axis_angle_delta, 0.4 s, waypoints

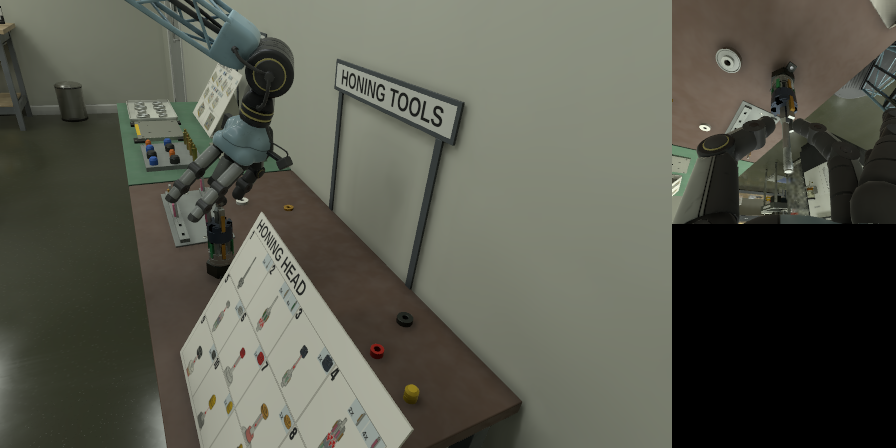R 625 -243 206, -3 33 -94, -99 8 6, 22, tips 0 -24 176, 30 124 157, 0 22 178, -30 124 157. Camera 15 -759 580, 80 36 -48, 45 -89 9

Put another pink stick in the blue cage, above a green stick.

position: 2.6 0.7 0.5; rotation: -0.18 -0.03 0.98 38.2; gripper: 2.3; thumb: 0.0 0.0 0.0; index: 0.0 0.0 0.0; middle: 0.0 0.0 0.0; ring: 0.0 0.0 0.0
